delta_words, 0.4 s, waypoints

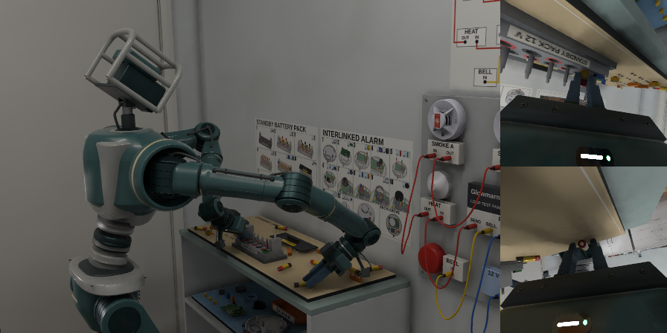R 142 619 1515, -77 63 -9, 12 0 -99, 25. L -39 585 1846, 46 60 65, -82 0 57, 13. Base. Camera 646, -1 19 98, 100 3 0

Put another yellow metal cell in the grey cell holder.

R down 1 tipaway 0 close 25 L down 2 tipnear 1 open 15 B500500500
